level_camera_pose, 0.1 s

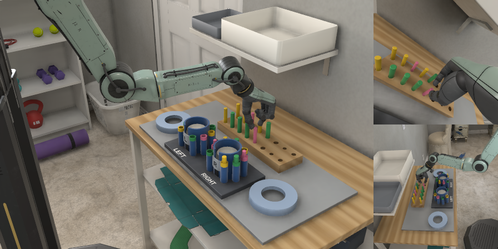R 215 733 1247, 0 100 -1, 88 0 47, 7, tips 20 38 148, 21 75 150, 8 52 89, -13 48 79. Base. Camera 857, -2 51 86, 100 4 0
R554683562500600499588500547007t500500500i500500500m500500500r500500500 B500500500

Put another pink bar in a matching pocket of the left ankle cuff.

R554686562500600500588500547004t500502500i500498500m500500499r500500499
